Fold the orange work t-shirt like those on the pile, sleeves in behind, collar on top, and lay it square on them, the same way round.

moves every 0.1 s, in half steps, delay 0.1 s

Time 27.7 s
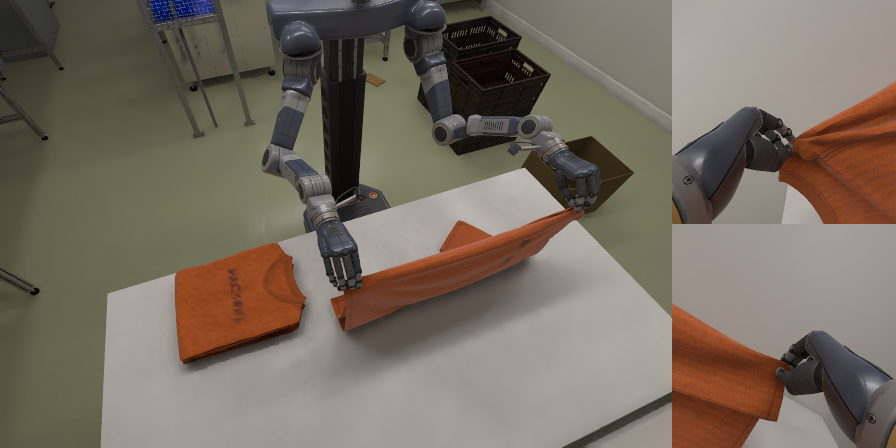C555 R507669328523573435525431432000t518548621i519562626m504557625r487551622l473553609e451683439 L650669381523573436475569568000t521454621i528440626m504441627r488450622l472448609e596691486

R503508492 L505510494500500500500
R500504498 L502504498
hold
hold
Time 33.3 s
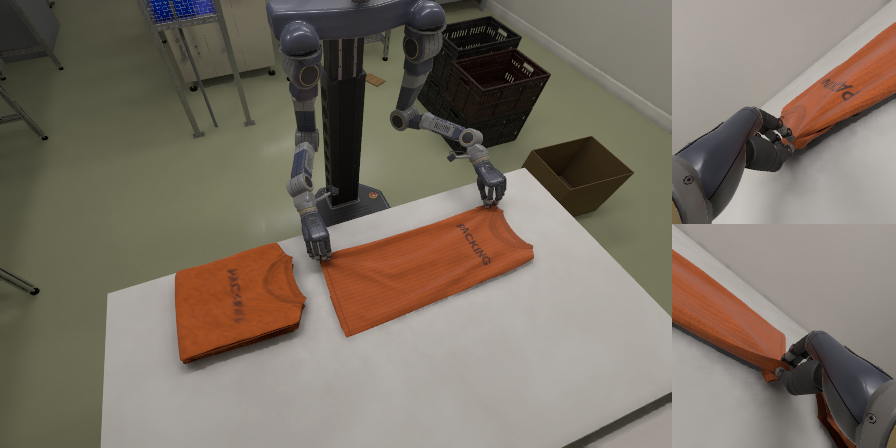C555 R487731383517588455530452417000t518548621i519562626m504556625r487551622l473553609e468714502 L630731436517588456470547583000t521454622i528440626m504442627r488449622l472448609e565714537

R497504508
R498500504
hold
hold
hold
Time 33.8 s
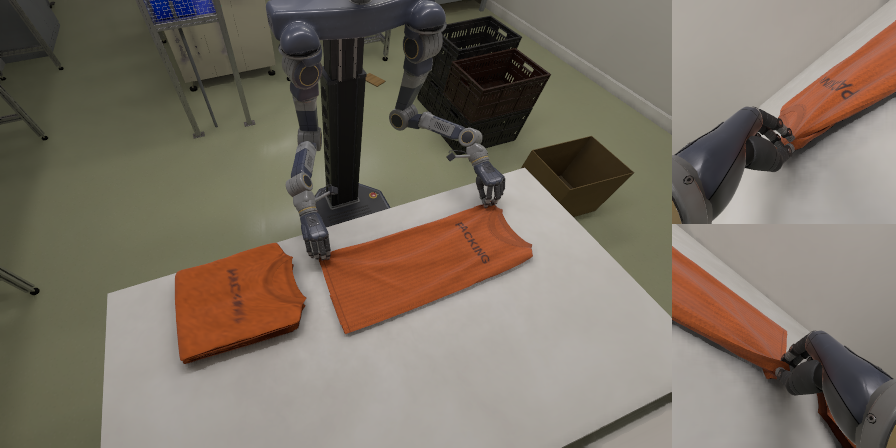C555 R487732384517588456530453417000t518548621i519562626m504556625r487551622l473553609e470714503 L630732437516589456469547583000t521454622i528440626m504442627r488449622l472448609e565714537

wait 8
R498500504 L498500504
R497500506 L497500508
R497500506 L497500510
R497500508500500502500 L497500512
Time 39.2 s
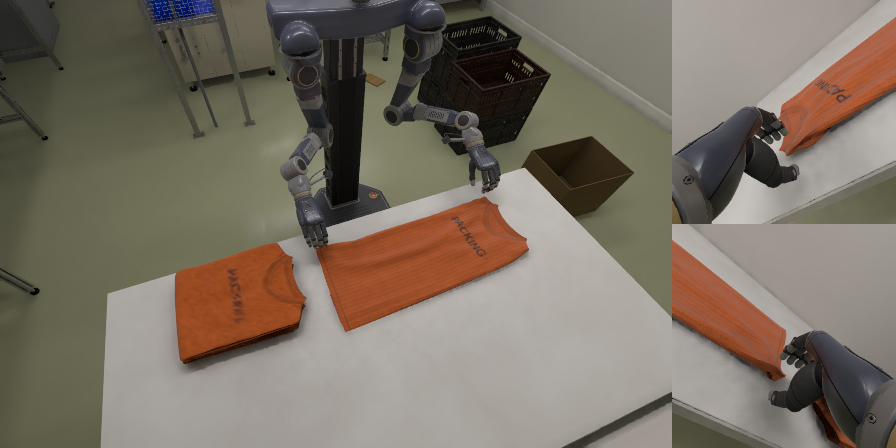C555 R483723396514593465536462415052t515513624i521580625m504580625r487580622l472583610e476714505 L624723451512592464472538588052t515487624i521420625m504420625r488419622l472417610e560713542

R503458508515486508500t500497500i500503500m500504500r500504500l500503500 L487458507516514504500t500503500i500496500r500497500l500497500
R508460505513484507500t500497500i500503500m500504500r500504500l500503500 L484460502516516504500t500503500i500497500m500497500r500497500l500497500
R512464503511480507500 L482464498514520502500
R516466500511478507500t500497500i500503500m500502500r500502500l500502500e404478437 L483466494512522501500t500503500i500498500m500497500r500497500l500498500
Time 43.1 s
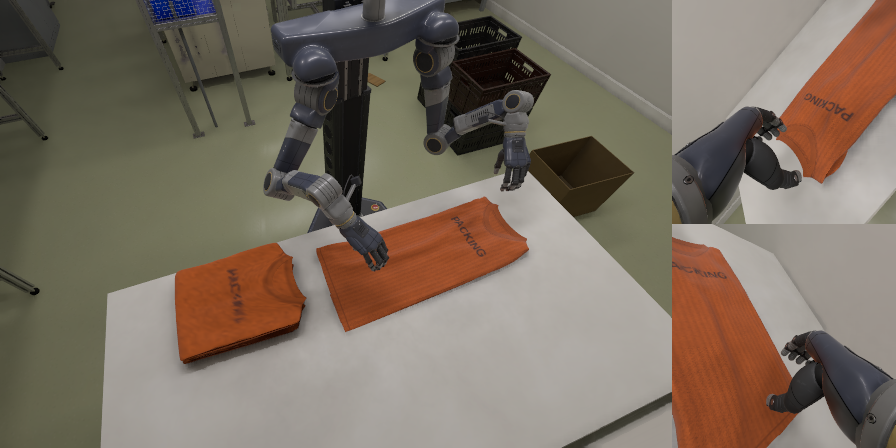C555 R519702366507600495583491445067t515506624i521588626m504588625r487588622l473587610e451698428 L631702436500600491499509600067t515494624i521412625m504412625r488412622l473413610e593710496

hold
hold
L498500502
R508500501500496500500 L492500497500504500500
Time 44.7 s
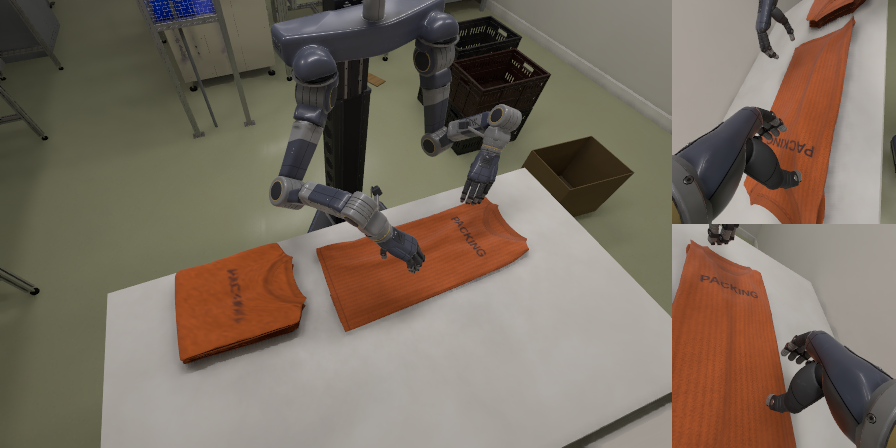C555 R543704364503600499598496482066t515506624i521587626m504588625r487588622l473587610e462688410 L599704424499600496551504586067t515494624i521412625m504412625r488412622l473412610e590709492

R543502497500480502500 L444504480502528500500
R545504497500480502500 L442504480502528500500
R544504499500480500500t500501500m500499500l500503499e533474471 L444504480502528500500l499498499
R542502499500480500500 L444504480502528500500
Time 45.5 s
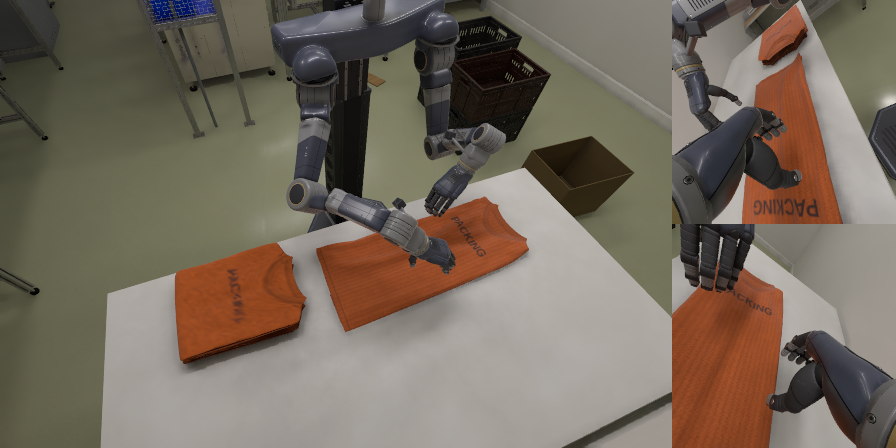C555 R563707362500600500599500515065t515507624i521587626m504587625r487588622l473587610e479677399 L574707414500600500583500556065t515493624i521413625m504413625r488413622l473411609e590706482

R550530505500478500500 L440532479500526500500
R547534507500478500500 L444536482500522500500l500501500
R541534509498480500500 L451532485500520502500
R531526507498486500500 L463524488498516502500
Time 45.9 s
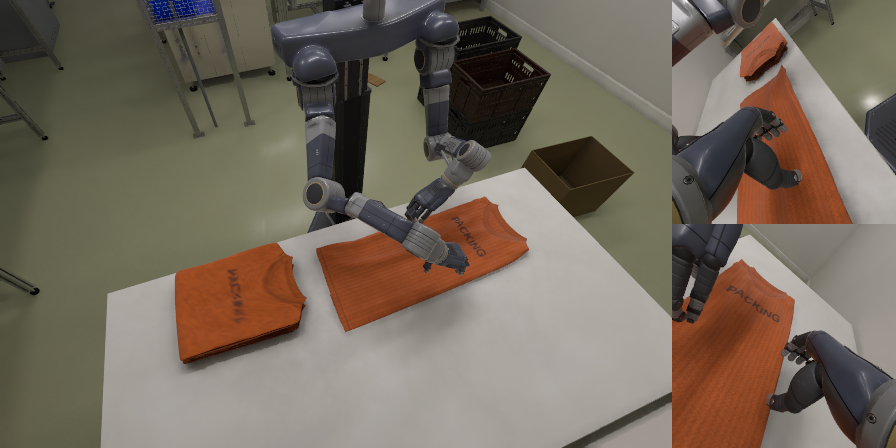C555 R573714362500600500595500531065t515507624i521587626m504587625r487588622l473587610e490674398 L562714410500600501592500540065t515493624i521413625m504413625r488413622l472411609e588705480

R519516506500490500500 L475518493498510500500
R510506505 L486510498
hold
hold
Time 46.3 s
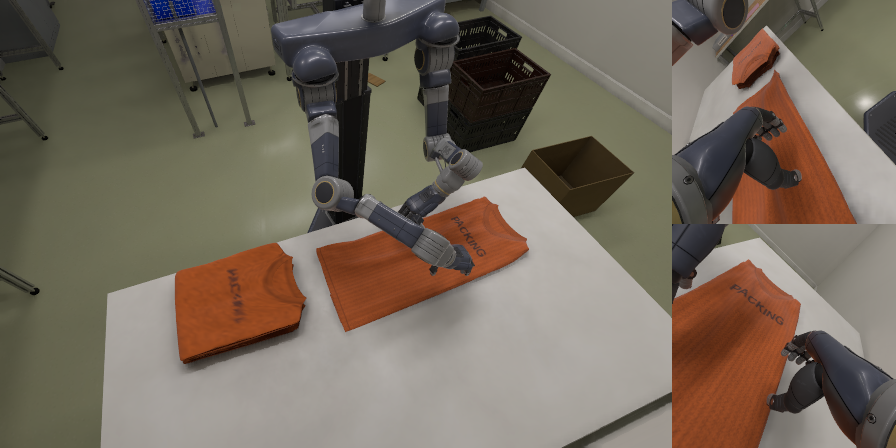C555 R576716363499600500593500536065t515507624i521587626m504587625r487588622l473587610e494674398 L558717409500600500593500536065t515493624i521413625m504413625r488413622l472411609e587705479

hold
R500506502 L500504502
R500512502 L500510502
R500520502 L500518502
R500524502498500498500 L500526502
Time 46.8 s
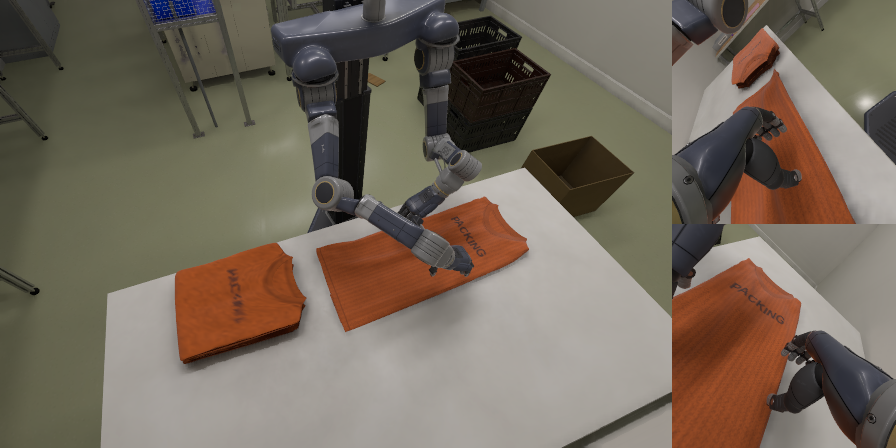C555 R576719363499600500593500536065t515507624i521587626m504587625r487588622l473587610e494675398 L558718409500600500593500536065t515493624i521413625m504413625r488413622l472411609e587706481

R500530500 L500532504
R498534500 L500534504
R500534502 L500532502
R500528502 L502528502
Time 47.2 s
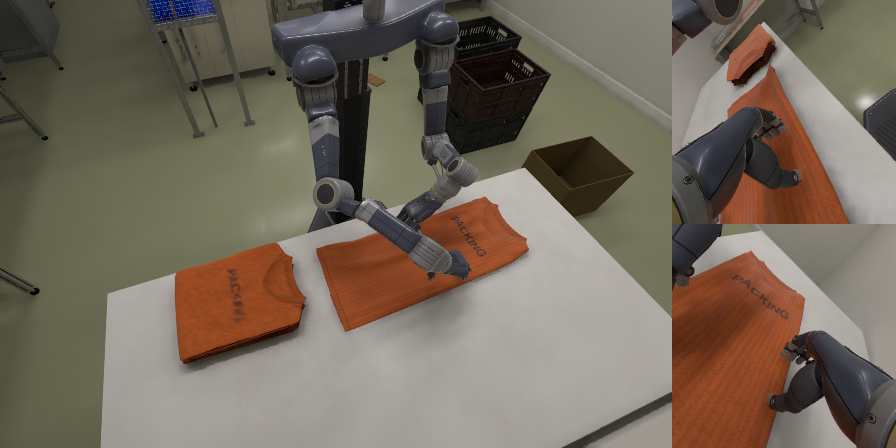C555 R576726363500600500593500536065t515507624i521587626m504587625r487588622l473587610e495677400 L558726409500600500593500536065t515493624i521413625m504413625r488413622l472411609e586707484

R500520502 L502520504
R500514502 L500514502
hold
hold
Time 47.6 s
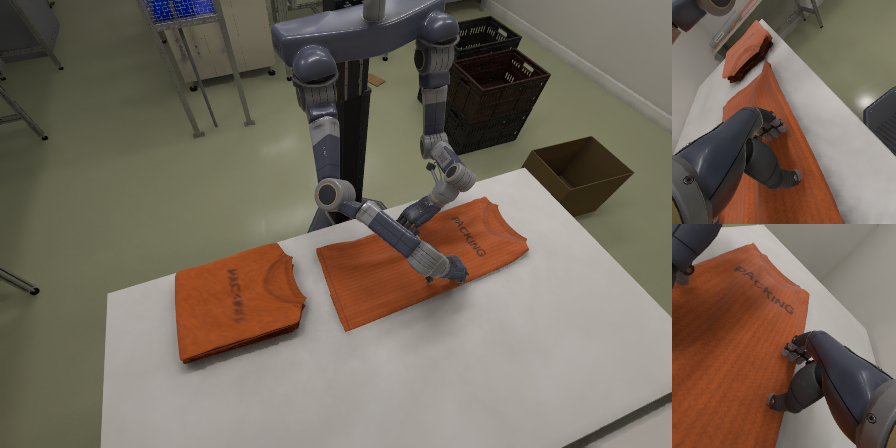C555 R576730362500600500593500536065t515507624i521587626m504587625r487588622l473587610e495678401 L558730409500600500593500536065t515493624i521413625m504413625r488413622l472411609e586708485

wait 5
L500500502
R500502502 L500502502
R500506502
R500508504 L500502502
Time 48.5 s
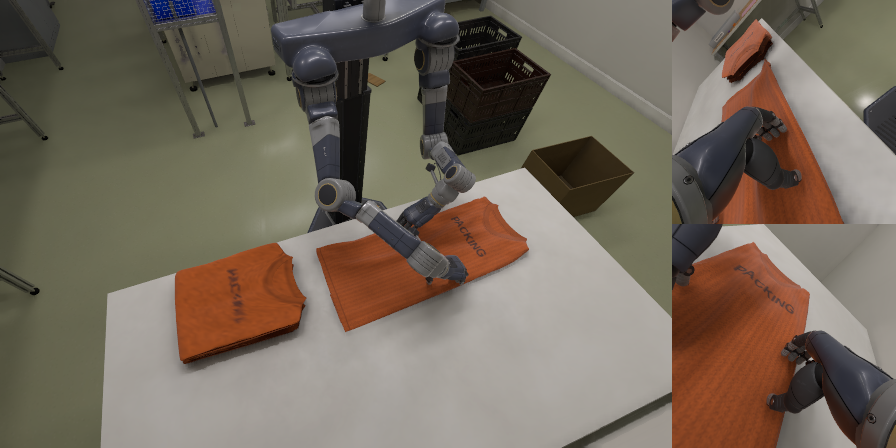C555 R576731362500600500593500536065t515507624i521587626m504587625r487588622l473587610e496678401 L558730409500600500593500536065t515493624i521413625m504413625r488413622l472411609e585708485

R500508504
R498508502
R498506502 L500500502
R500506502 L500502502
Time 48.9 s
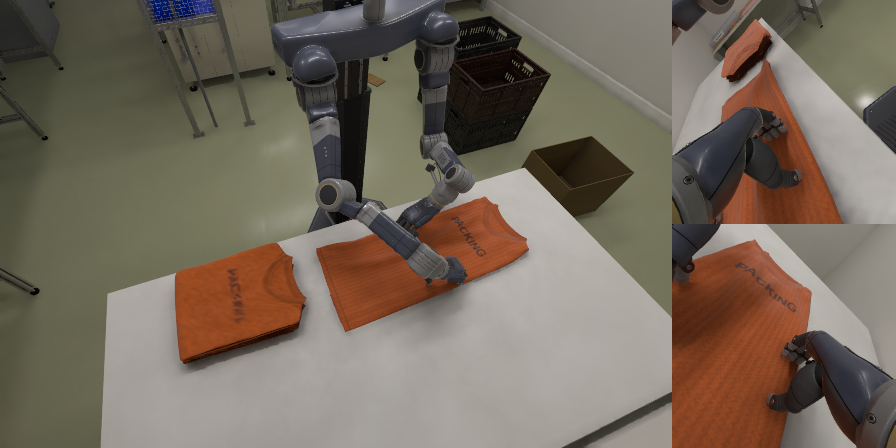C555 R576733362500600500593500536065t515507624i521587626m504587625r487588622l473587610e496679401 L558731409500600500593500536065t515493624i521413625m504413625r488413622l472411609e585708486

R500506502
R500506502
R500508502 L500500502
R500510502 L500502502
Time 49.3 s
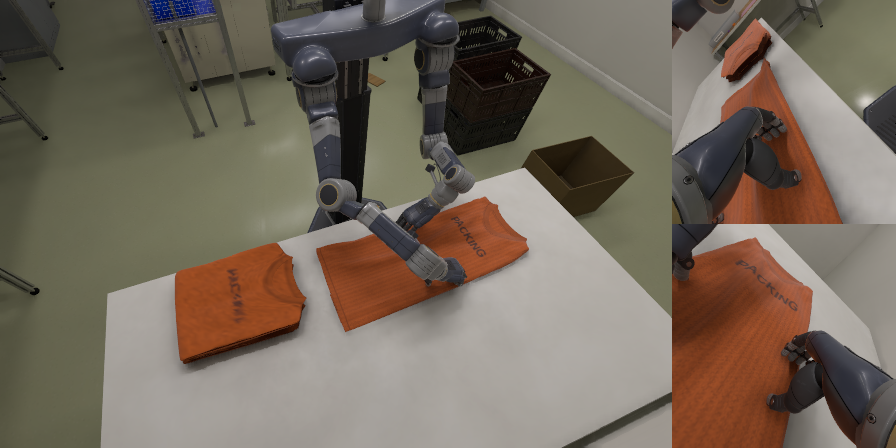C555 R576734362501600500593500536065t515506624i521587626m504587625r487588622l473587610e496679402 L558731409500600500593500536065t515493624i521413625m504413625r488413622l472411609e585708486

L500504502
R498508502
hold
L500502500
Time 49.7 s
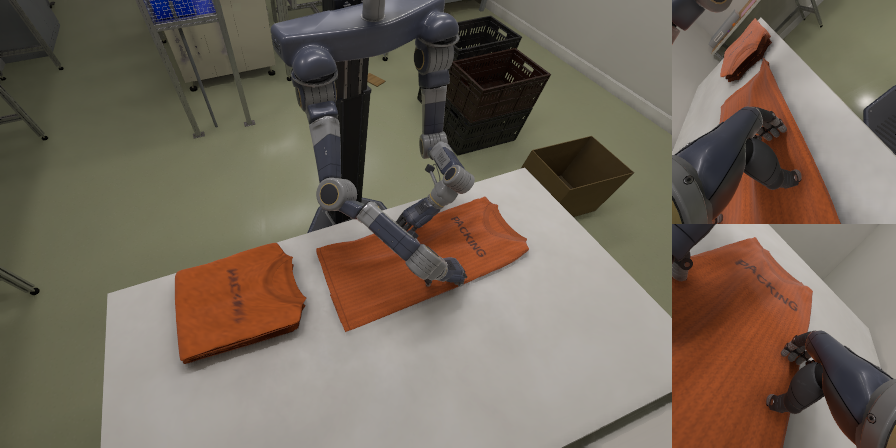C555 R576734362501600500593499536066t515506624i521587625m504586625r487588622l473587610e497679402 L558732409500600500593500536065t515493624i521413625m504413625r488413622l472411609e585708486

Rt500502501i499500500m501501501
L500502502
hold
Rm500501500 L502502500
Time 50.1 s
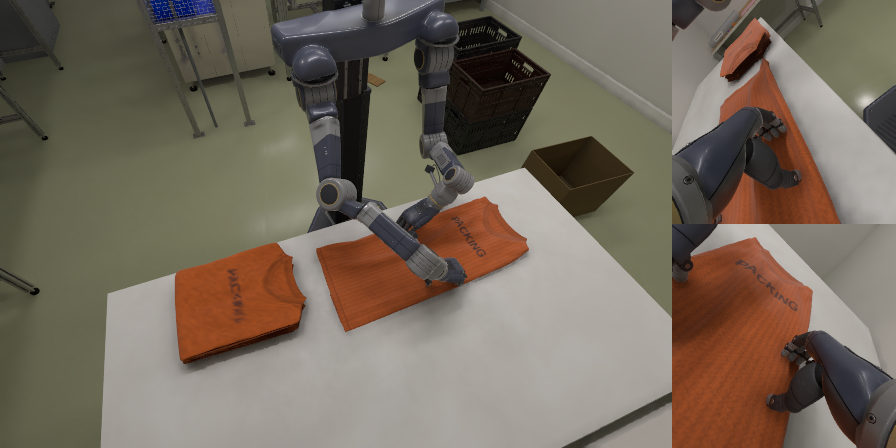C555 R576734362501600500593499536065t515506625i521587625m504586625r487588622l473587610e497679402 L558732409500600500593500536065t515493624i521413625m504413625r488413622l472411609e585708486

Rt500501500i500499500m500500499r500497500l500500499 L502502500
Rt500506500i500497500m500498500r500494500l500496499 L500502500
Rt500511500i500494500m500496500
Rt500515499i500492500m500496500l499498499
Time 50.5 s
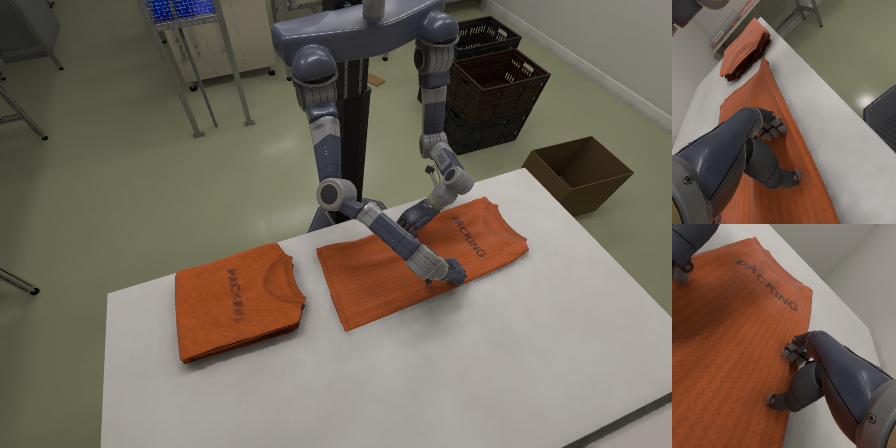C555 R576734362500600499593500536064t515507625i521586625m504586625r487584622l473584610e497679402 L558733409500600500593500536065t515493624i521413625m504413625r488413622l472411609e585708486

Rt500513499m500496500r500497500l499499499 L500500502
Rt500509499m500496500r500496500l500497500
Ri500495500m500495500r500494500l500494500
Rt500502500r500494500l500495500
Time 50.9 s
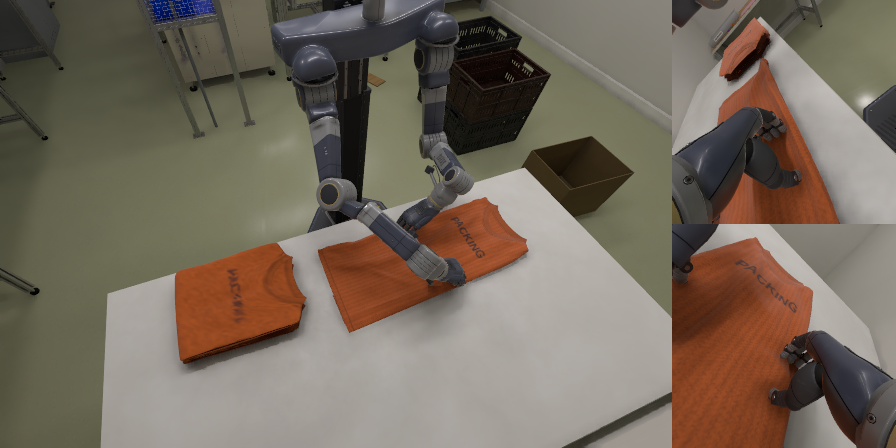C555 R576734362500600499593500536052t515515624i521582625m504582625r487580622l473582609e497679402 L558733409500600500593500536065t515493624i521413625m504413625r488413622l472411609e585708486

Rr500495500l500496500
Rt500501500m500498500r500496500l500497500
Rm500498500
Rt500501500
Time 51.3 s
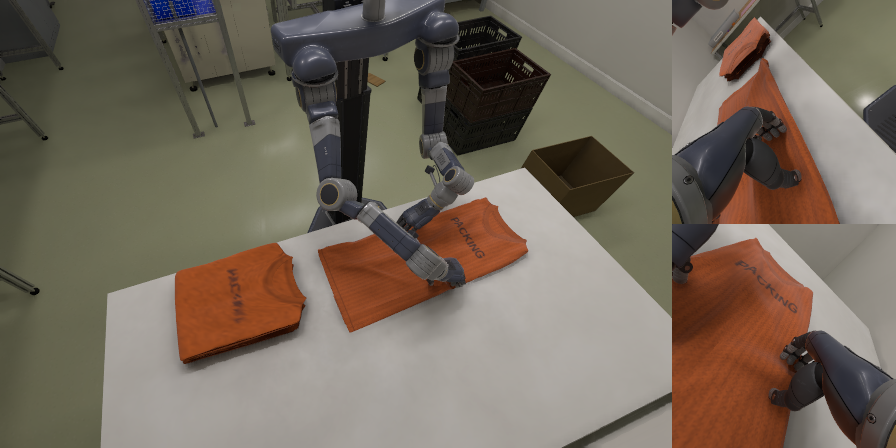C555 R577734362501600500593499535049t515514624i521579626m504578625r487573622l472575609e497679402 L558733409500600500593500536065t515493624i521413625m504413625r488413622l472411609e585708486

Rl500499500
Rt500501500 L500502500
L500504500
Rr500499500 L500504502
L500504502
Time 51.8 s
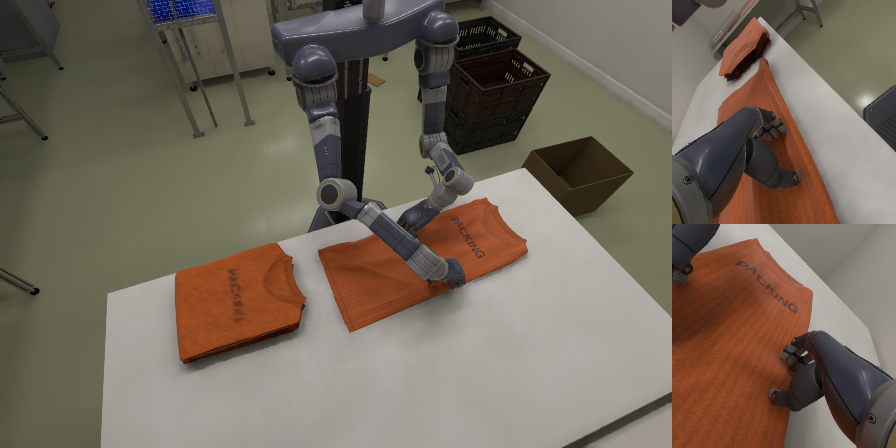C555 R577734362501600500593499535049t515514624i521579626m504578625r487572622l472574609e497679402 L558734409500600500593500536065t515493624i521413625m504413625r488413622l472411609e585709487

L500504500
L500504502
L500504502
L500506500i500500501m501500501
Lt501500501
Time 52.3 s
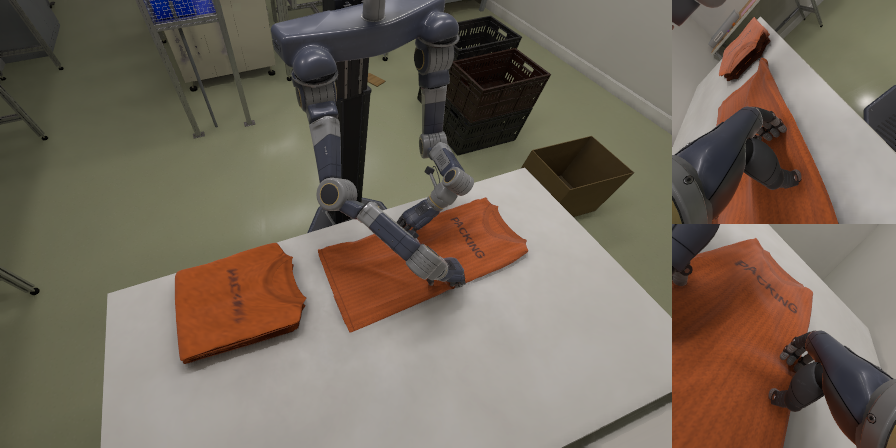C555 R577734362501600500594499535049t515514624i521579626m504578625r487572622l472574609e497679402 L558734409500600499593500536065t515493624i521413626m504413625r488413622l472411609e585709487

L500506502
L500506502502500500500
L500508502
Lt500496500m500502500r500505500l500505500
Lt500488499i500504499m500504499
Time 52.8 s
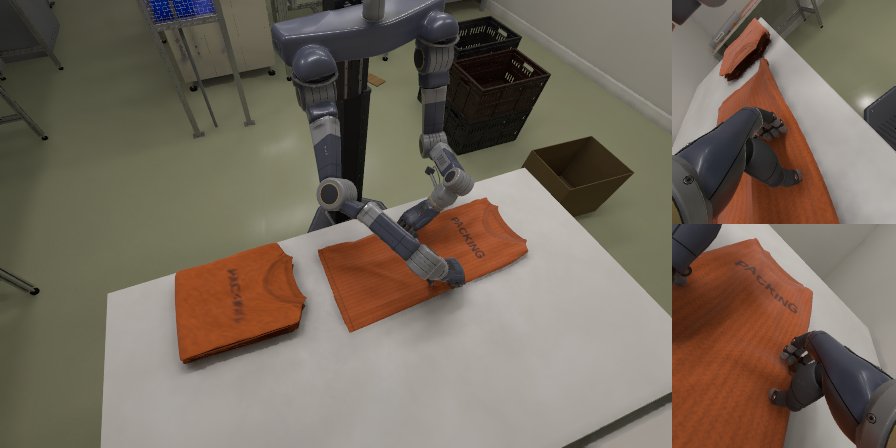C555 R577734362501600500594499535049t515514624i521579626m504578625r487572622l472574609e497679402 L558734409499600500593501536065t515493625i521414626m504414625r488413622l472412609e585709487

Lt501479498i499509499m500506499
Lt501480497i499510499m500507499r500503500l500502500
Lt501487499i500509500m500507500r500506500l500505500
Lt500495500i500507500m500507501r500509500l500508500
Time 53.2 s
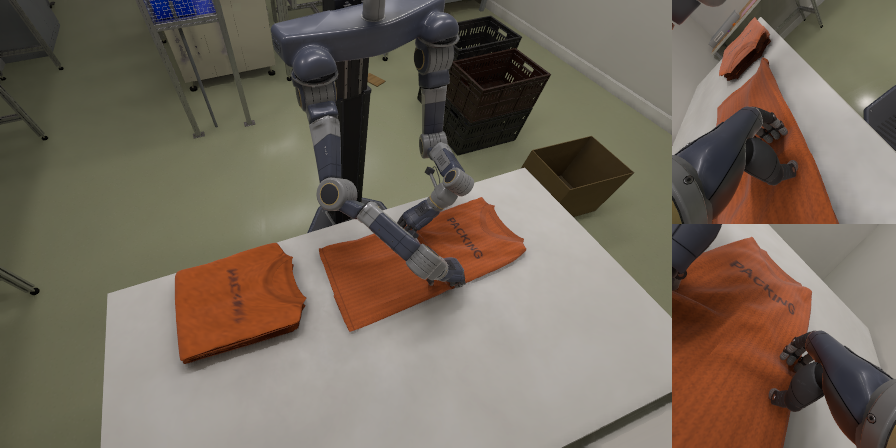C555 R577734362501600500594499535049t515514624i521579626m504578625r487572622l472574609e497679402 L558734409499600500593501536042t515477623i521420625m504419624r488418622l472417609e585709487

Rt501500500i500499500r500501500l500501500 Lt500500501i500504500r500506500l500506500
Rt500498500i500501500m500503500r500506500l500504501 Lt500506501i500499500m500500501r500499500l500499501
Rt500495500i500504500m500506500r500511500l501508500 Lt500513501i500494500m500494500r500492500l501494500
Ri500505500m500506500r500512500l500511500 Lt499515500i500492500m500493500r500490500l500491500
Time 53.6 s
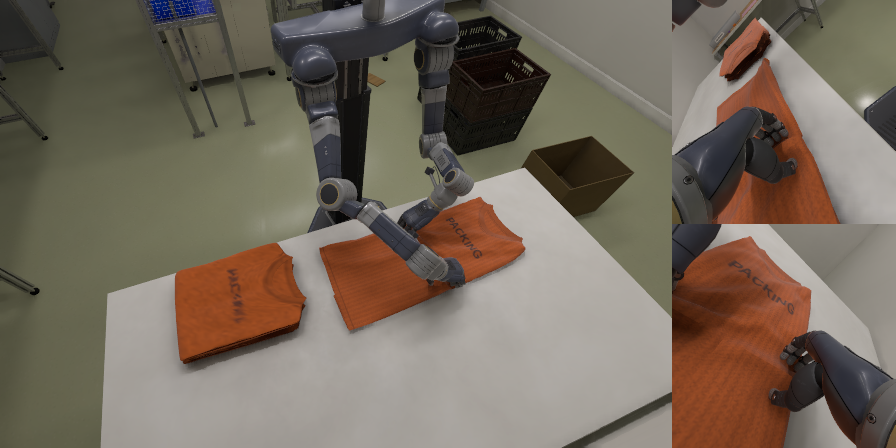C555 R577734362501600500594499535050t515514624i521580625m504580625r487577622l472579610e497679402 L558734409499600500593501536041t515479624i521422625m504422625r488422622l472420610e585709487

Rt500494500i500505500m500506500 Lt500515500i500492500m500492500r500493500l500493499
Rt501494501i500505500 Lt500513500i500494500m500494500l500496500
Rt501494501m500504501 Lt500510500i500495500m500495500
Rt501494501i500504500 Lm500496501
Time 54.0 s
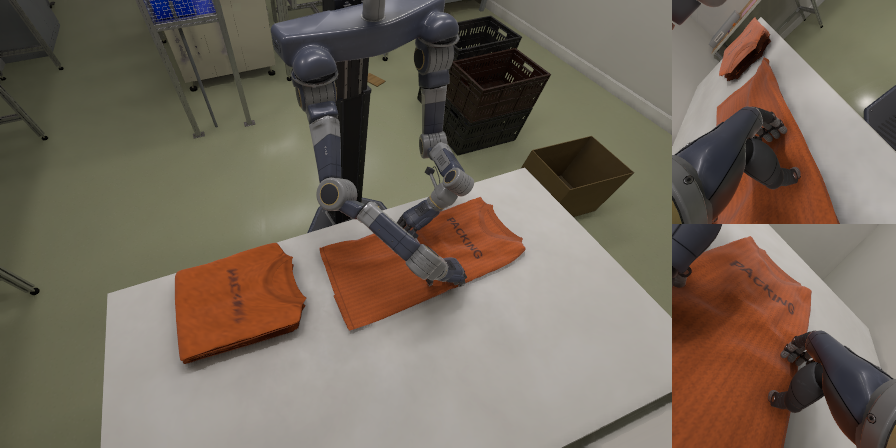C555 R577734362501600500594499535058t515511624i521584625m504585625r487585622l472587609e497679402 L558734409499600500593501536062t515492624i521415625m504415625r488415622l472413609e585709487

hold
Rt501494500 Li501498500
Rt500503500i500498500m500499500r500495500l500495500 Lt501494500i500503500m500500501r500505500l500505500
Rt501518498i500490500m500495499 Lt501478499i500511500m500505500
Rt502532494i500483499m500491499 Lt503465494i499518498m500509499
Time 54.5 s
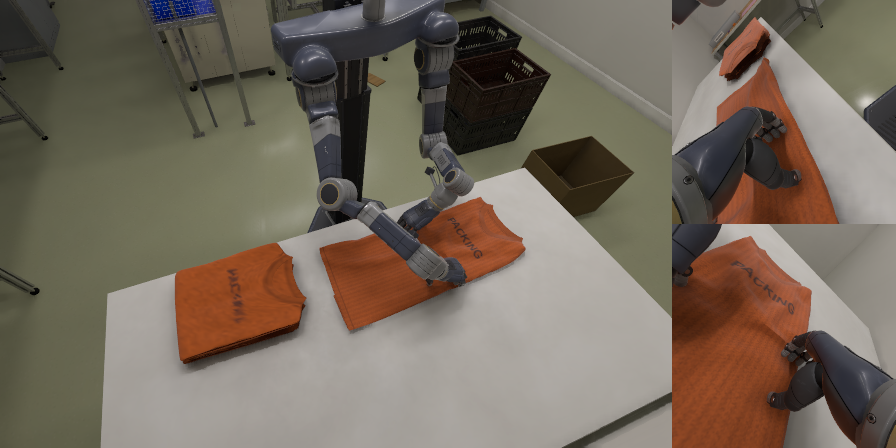C555 R577734362501600499593500535058t515511625i521584625m504585625r487582622l472583609e497679402 L558734409499600500593501536058t515489624i521416625m504416625r488418622l473418610e585709487

Rt503537490i500480497m500489498r500497500l500498500 Lt503464492i500520498m500511499r500504500l500503500
Rt503528492i500482497m500488499r500493500l500494500 Li500516497m500511498r500508500l500507500
Rt501508498i500488498m500491499r500489500l500490500 Lt500495499i500509499m500509500r500511500l500510500
Rt499493504i500495500m500495501r500489500l500489500 Lt499506503i500504500r500511500l500510500
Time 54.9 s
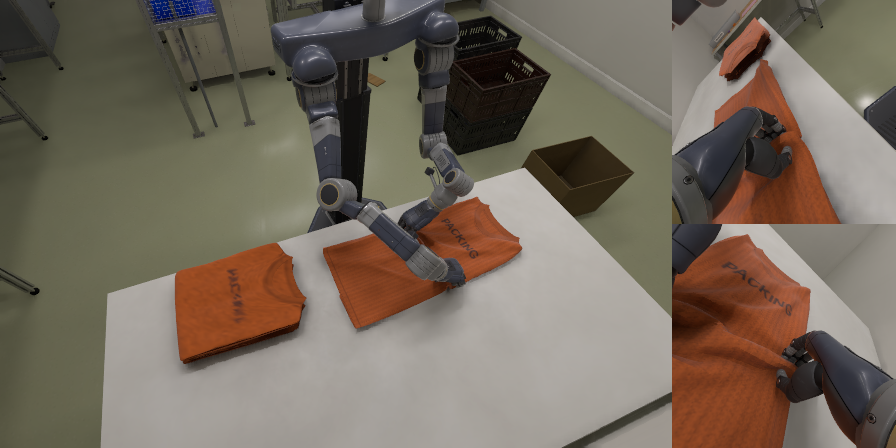C555 R577735362501600500593499535009t518544618i521567624m504571623r487574622l472576609e497679402 L558734409499600500593501536011t517457618i521433623m504429623r488426622l473425610e585709487

Rt498491504i500498500r500494500l500494500 Lt499509504i500502501m500502501r500506500l500506500
Rt498485504i500504501m500503501r500502500l500502500 Lt499514504i500496501m500497501r500498500l500498500
Rt499480504i500509501m500508501r500509500l500509500 Lt499519504i500490501m500493501r500491500l500491500
Rt499480503i500511501m500509501r500510500l500510500 Lt499519503i500488501m500492501r500490500l500490500
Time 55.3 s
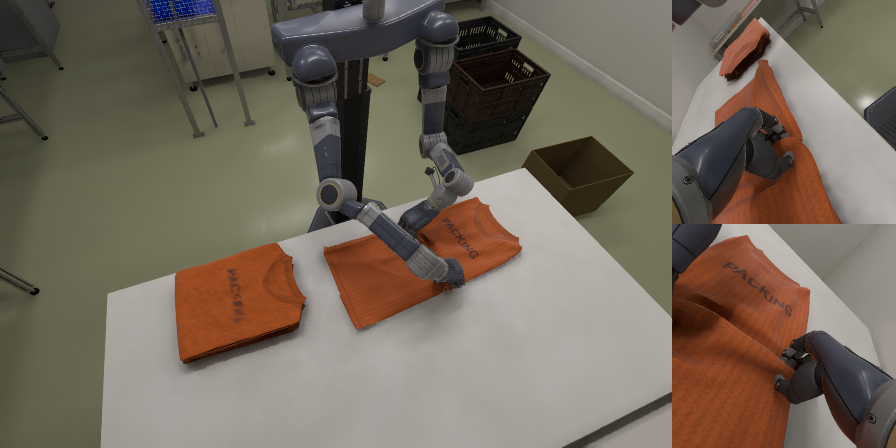C555 R577734362501600500594499535023t516531622i521568624m504571624r487572622l472574610e497679402 L558734409499600500593501536025t516470623i521432624m504429624r488428622l472426610e585709487

Rt499481502i500511501m500508501 Lt499517502i500488501m500492501
Rt499484501i500509501m500506501 Lt500515501i501490501m500494501
Rt499486501i500507501 Lt500512500m500495501
Rt500488501 Lt501510500i501495500
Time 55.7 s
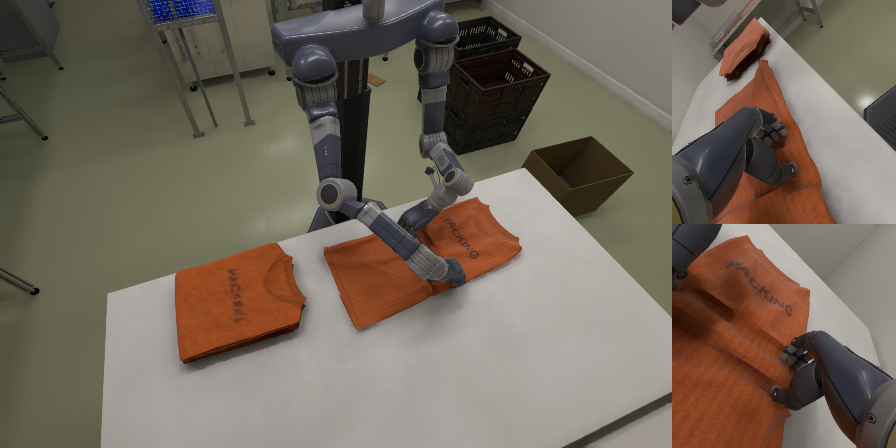C555 R577734362501600500594499535047t515517624i521578625m504579625r487579622l472581609e497679402 L558734409499600500593501536048t515485624i521421625m504422625r488422622l472420610e585709487

Rt500503500i500499500m499500500r500494500l500495500 Lt501500500i500499500m500498501r500504500l500502500
Rt501514498i500493499m500497499 Lt501485499i500506500m500502500r500505500l500505500
Rt502526495i500488498m500494499 Lt502471495i499513498m500506499
Rt503532491i500484497m500492498 Lt504461488i499520496m500510498
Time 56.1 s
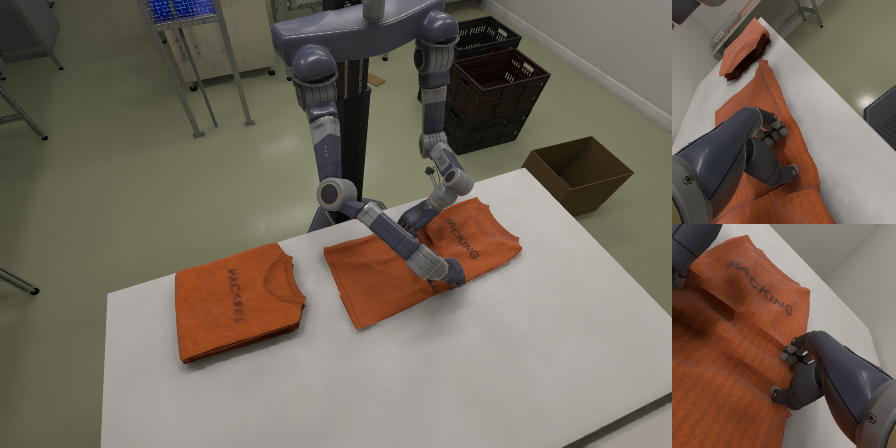C555 R576734362501600500594500535035t515525623i521574625m504576624r487573622l472576609e497679402 L558734409499600500593501536037t515476623i521425625m504423625r488426622l472424610e585709487

Rt503527491i500484497m500492499r500498499l501497500 Lt503468489i499518496m500510498r500503500l500503500
Rt501511497i500490499m500494500r500496500l501495500 Lt501487496i500511498m500508499r500505500l500505500
Rt499500502i500495500r500495500l500494500 Lt500499501i500506499m500505500r500506500l500506500
Rt499494503i500498500m500499501r500497500l500497500 Lt500505503i500503500m500502501r500503500l500503500
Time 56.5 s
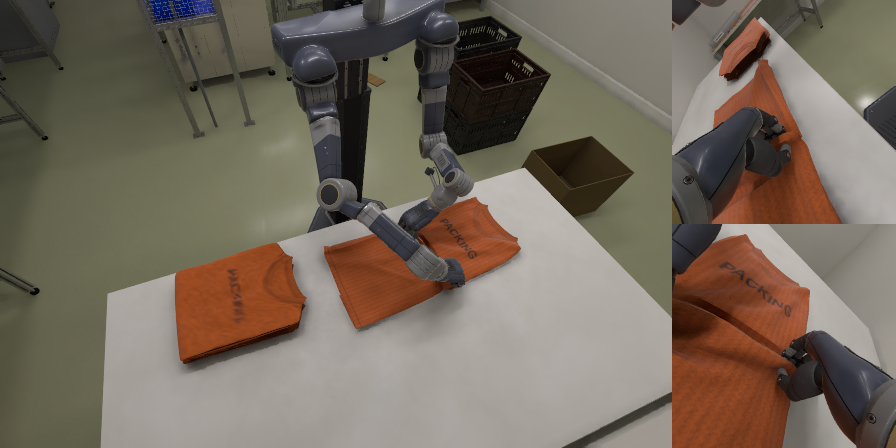C555 R577734362501600500593499535007t517545618i521566624m504569624r487571622l473572610e497679402 L558734409499600500593501536006t517454618i520435623m504432623r488430622l472428610e585709487

Rt498485505i500503501m500502501r500501500l500501500 Lt499515505i500498501m500498501r500499500l500499500
Rt498480504i500506501m500503501r500503500l500504500 Lt498521506i500494502m500496502r500496500l500496500
Rt499481504m500503501r500503500 Lt499520504i501493502
Rt499484502i500506501m500503501r500502500 Lt499517503i501492502m500496502
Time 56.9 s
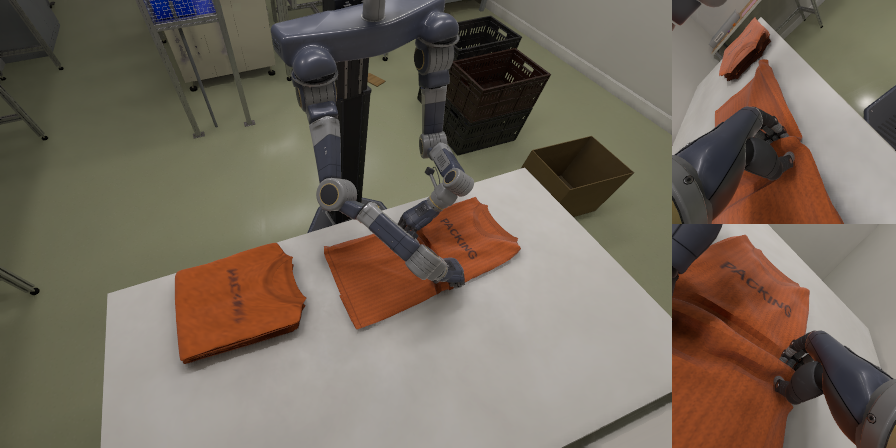C555 R577734362501600500594499535022t515531623i521567624m504570624r487571622l472573610e497679402 L558734409499600500593501536021t515469623i520433624m504431624r488429622l472428610e585709487

Rt500487502i500506501m500503501 Lt500514501i501493501m500496501
Rt500488501i500505501 Lt500511501
Rt500497501i500501501m500499501r500498500l500498500 Lt500506501i500498501m500499501r500502500l500502500
Rt501509499i500496500m500498500r500495500l500495500 Lt501494500i500502500m500501500r500507500l500506500
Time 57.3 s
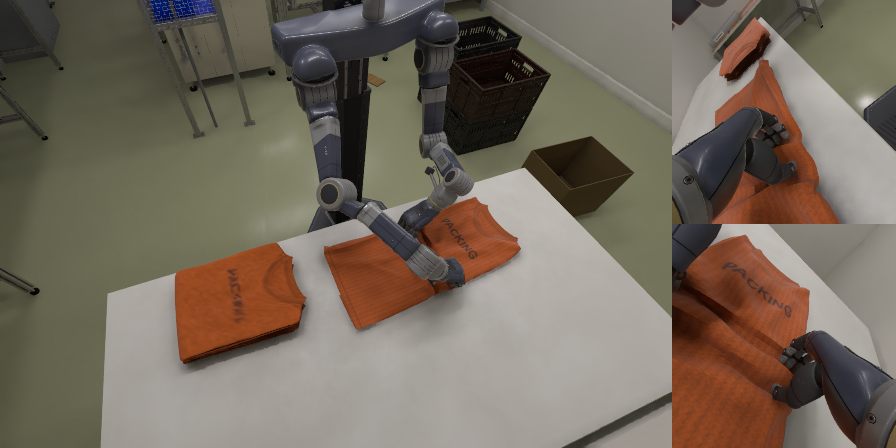C555 R577734362501600500594499535035t515521624i521571625m504572625r487572622l472574610e497679402 L558734409499600500593501536037t515481624i521428625m504429625r487428622l472427610e585709486

Rt502523495i500490498m500495499 Lt502481496i499509498m500504499
Rt503534488i500484495m500492497l500496500 Lt503470491i499514496m500507498
Rt503529489i500484495m500491497r500497500l500497500 Lt503468488i499516495m500508497
Rt501515494i500490497r500496500l500496500 Lt502479492i500512497m500507499r500502500l501502500
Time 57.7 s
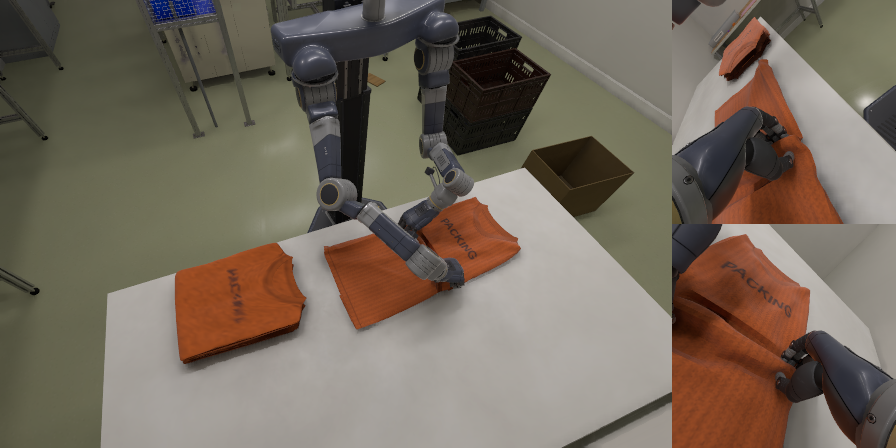C555 R577735362501600500593499535004t517545618i521563623m504565623r487567622l472568610e497679402 L558734409499600500593501536006t516458619i520438623m504435623r488434622l472432610e585709487

Rt501508498m500495500r500496500 Li500511497m500506499r500503500l500503500
Rt501509497i499490498m500495500r500496500l500496500 Ll500503500
Rt501512495i499488497m500494499 Lt502484493i500513496m500506499r500504500l500504500
Rt501514494i499487497m501493498r500497500l500497500 Lm500506499
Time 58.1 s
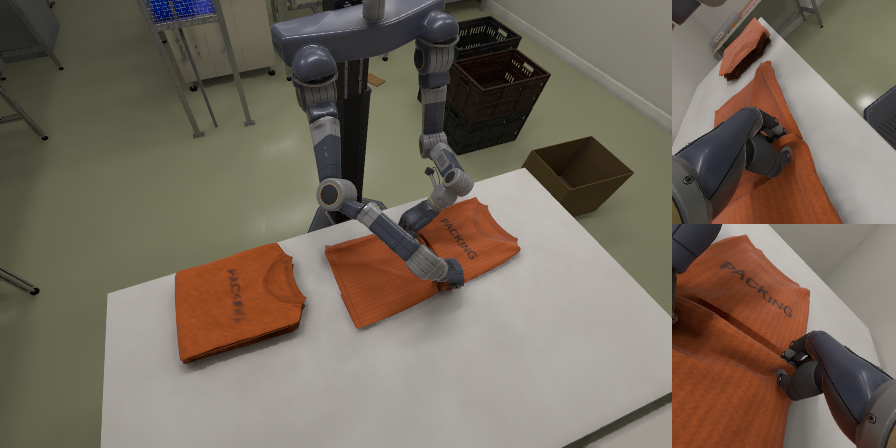C555 R577734362501600500593499535004t517544619i521562624m504564624r487562622l472564610e497679402 L558734409499600500593501536005t516457620i521438624m504437623r487437622l472435610e585709487

Rt502516493i500486496m501492498r500497500l501497500 Lt502482492i500515495m500507498r500503499
Rt502519491i500484495m501492498 Lt502480491i499516495m500508498r500503499l500502500
Rt502520490i500483494m500491497r500497500l500498500 Lt502479490i499517495r500503499
Rt502521489m500490496l500498500 Li499518494r500503500l500502500
Ri499482493 Lt503478489m501509497r500504500l500502500
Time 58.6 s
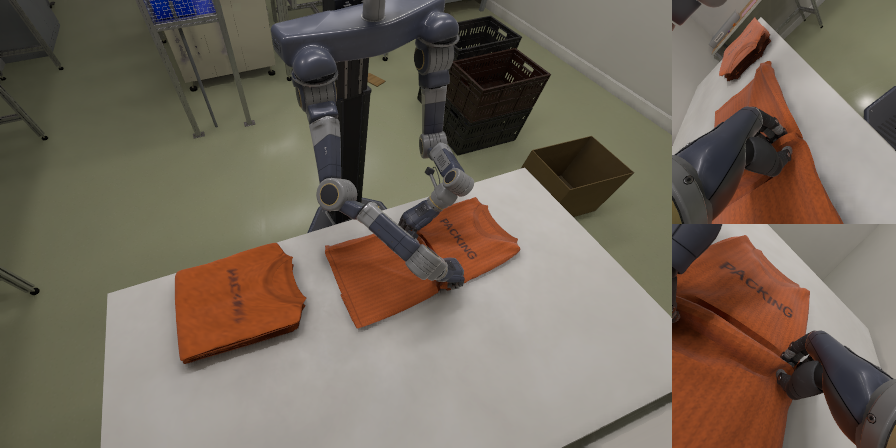C555 R577734362501600500594499535002t517545620i522561625m504562625r487558622l472560610e497679402 L558734409499600500593501536003t517457621i521438625m504438624r487439622l472439610e585709487

Rt502522489 Lt503477488i499519493
Rr500499499 Ll500502500
Rl500499500
Rt502522488m500490496r500498500 Lr500503499
Ri498481493 Lt503476488m500509497
Li500519493
hold
Rt503523488m501490496l500499500 Li500520492r501503499l500501500
Lt503475487r501504499
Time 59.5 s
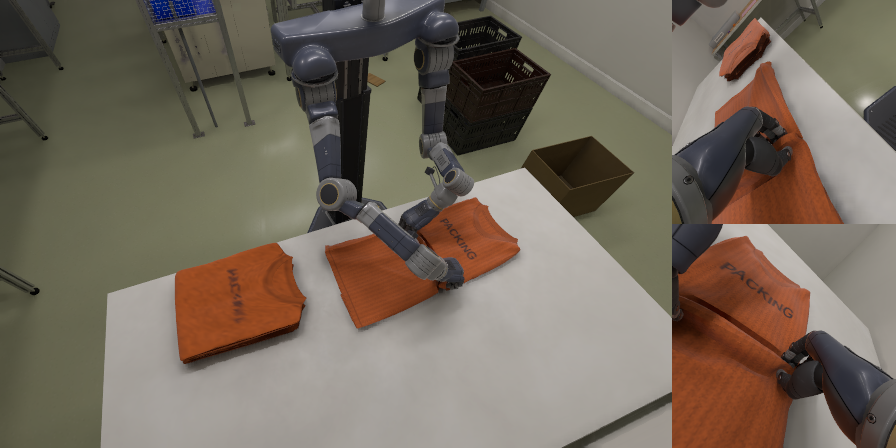C555 R576734363501600500593499536002t516545621i520561625m504561625r487556622l472558610e497679402 L558734409499600500593501536003t517457621i521438625m504440625r487441622l472442610e585709487

Lm500509496
Rm501489496
Ri500480493
Rr500499499
R498504502 L502504504
R498494502t503524487i500480492r500498500l500499500e504486500 L502492504e500486502
R498478502t503525487m500489496e504468500 L500478502e500470502
R498462502e504458500 L500460502i499521492m501509496e500458500
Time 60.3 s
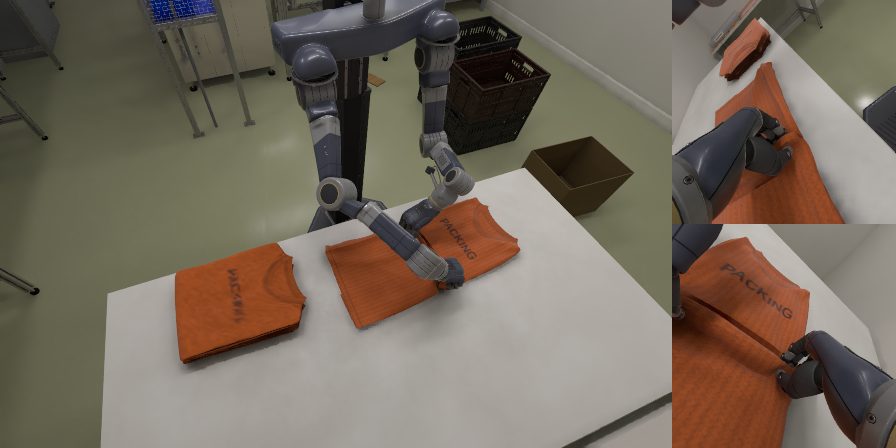C555 R576733362501600500593499536001t517544621i521561625m505560625r487555622l472557610e497678402 L558733409499600500593501536003t517457621i521438625m503440625r487442622l472443610e585708487

R498448504e502454498 L500448504e500456496
R498444504t502526486i498479492m500488495l500499500e502454498 L500446504e503456494
R500452502r500499500e504456498 L498454502m501510496l500501500e502458496
R500460502e504456498 L500460500e500460498
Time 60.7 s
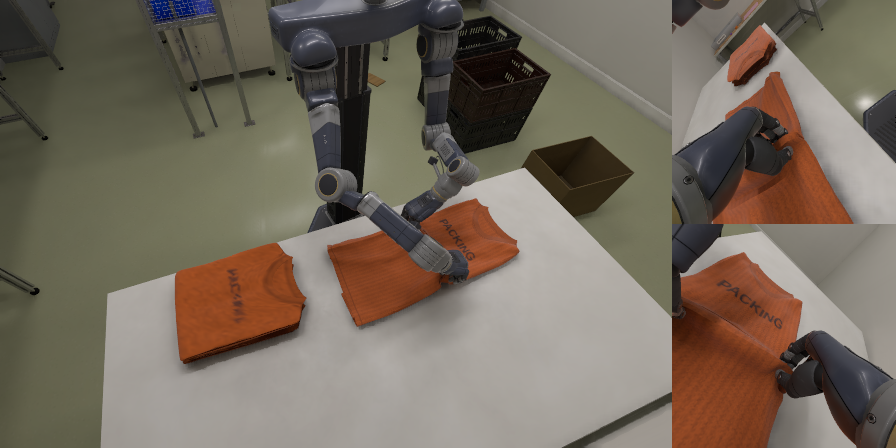C555 R576721362500600500593500536001t517544621i521561626m503560626r487554622l472556610e496667402 L558721409500600500593500536003t517457621i522438626m504440625r487442622l472443610e585696486

R500462502i499478491r500498500l500499500e504458498 L500462502t502474487e500460498
R500458502t503527486e504458500 L500460502r500503499e500460498
R500458504e506458501 L500460502e500460498
R500460504e506458501 L500460502t502474486i498522492e500458498
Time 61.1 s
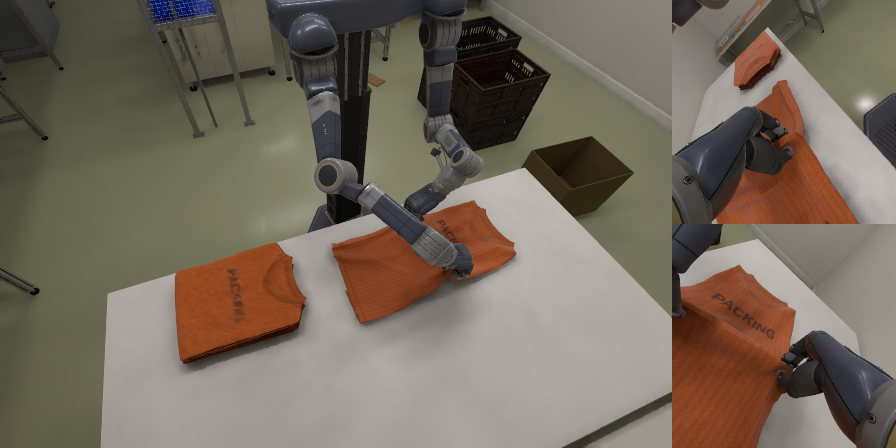C555 R576712362500600500593500536001t516544622i518561626m503559626r487553622l472555610e496658401 L558712409500600500593500536003t517457622i522438626m505440625r487443622l472443610e585687486

R500460502t504527485m502488495e506456499 L500460504e502458498
R498466502l500499500e506458501 L500466502r500504499l501501500e500460500
R498478502e506466501 L500480502t502473486i499523491m500511496e500468502
hold
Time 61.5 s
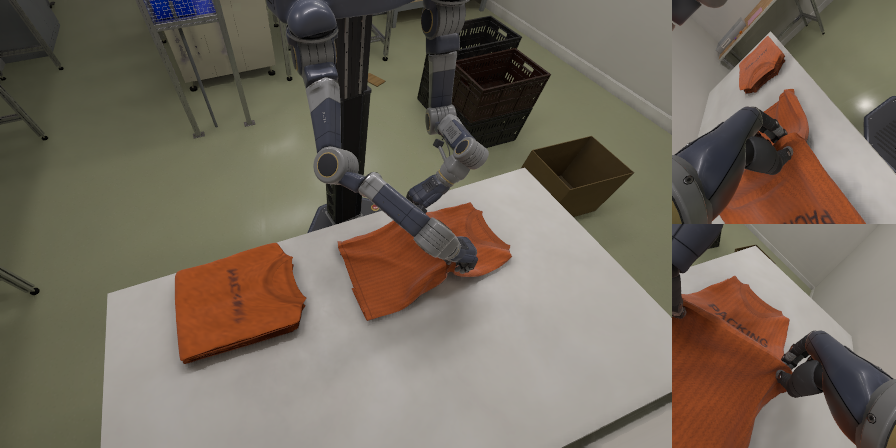C555 R576706362500600500593500536001t516544622i518561626m504559626r487553622l472555610e496651402 L558705409500600500593500536003t517457622i520438626m505440625r487443622l472444610e585680487

R500498504 L500498502
Lt504472485m500511495l500501500
Li502523491r501504499
hold
